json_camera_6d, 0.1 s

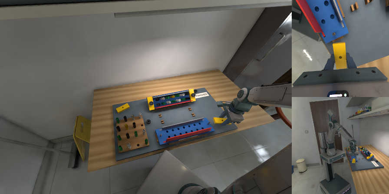R 458 140 650, 0 64 77, 10 -76 64, 35. Base. Head 40 50. Camera 672, 0 -64 -77
{"arm": {"position": [0.458, 0.140, 0.650], "rotation": [-0.995, -0.079, 0.067, 0.103, -0.763, 0.638], "gripper": 0.035}, "base": [0.000, 0.000, 0.000], "head": [0.699, 0.877]}

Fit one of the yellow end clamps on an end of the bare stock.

{"arm": {"position": [0.442, 0.132, 0.637], "rotation": [-0.928, -0.286, 0.239, 0.373, -0.712, 0.595], "gripper": 0.025}, "base": [0.000, 0.000, 0.000], "head": [0.699, 0.877]}
